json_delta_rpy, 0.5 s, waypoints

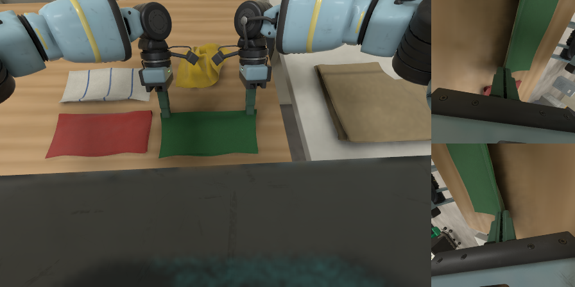R 468 -112 850, -55 -1 -83, 83 0 -55, 2. L 468 116 852, -56 0 -83, -83 0 56, 2. Base. Head -3 66. Camera 167 -3 1303, 41 -2 -91, -5 -100 0

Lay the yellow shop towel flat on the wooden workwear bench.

{"right": {"position": {"x": 2.6, "y": -0.5, "z": 5.7}, "rotation": {"roll": -0.1, "pitch": 0.0, "yaw": 0.0}, "grip": 0.17}, "left": {"position": {"x": 1.7, "y": 0.7, "z": 5.8}, "rotation": {"roll": 0.1, "pitch": 0.0, "yaw": 0.0}, "grip": 0.17}}
